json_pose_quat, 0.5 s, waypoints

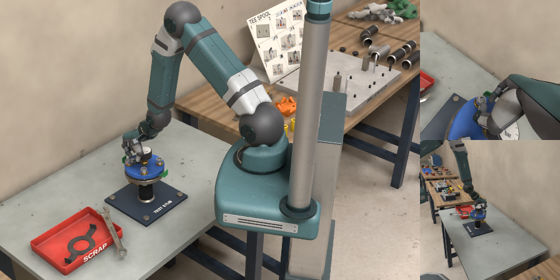R 504 -228 158, 3 6 -100, 82 -57 -1, 5, tips 30 30 106, 19 57 106, 7 44 65. Base. Camera -109 1334 1333, 19 -81 -55, -97 -22 0
{"arm": {"position": [0.504, -0.228, 0.158], "rotation": [0.017, -0.887, -0.461, -0.027], "gripper": 0.005, "thumb": [0.030, 0.030, 0.106], "index": [0.019, 0.057, 0.106], "middle": [0.007, 0.044, 0.065]}, "base": [0.000, 0.000, 0.000]}

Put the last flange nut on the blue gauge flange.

{"arm": {"position": [0.479, -0.261, 0.163], "rotation": [0.012, -0.898, -0.440, -0.004], "gripper": 0.018, "thumb": [0.018, 0.023, 0.107], "index": [0.017, 0.066, 0.107], "middle": [0.006, 0.045, 0.070]}, "base": [0.000, 0.000, 0.003]}
